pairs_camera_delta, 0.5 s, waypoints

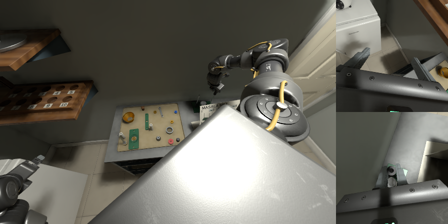R 379 -169 873, 44 23 87, 59 65 -47, 20. L -546 226 423, -61 10 79, 54 -68 50, 110. Base. Head -41 54. Camera 812, 0 -59 -81

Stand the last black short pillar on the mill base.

R: position x=+0 y=+57 z=+78 grip=-11 | L: position x=+0 y=+0 z=+0 | base forward=+0 left=+0 turn_left=+0.0
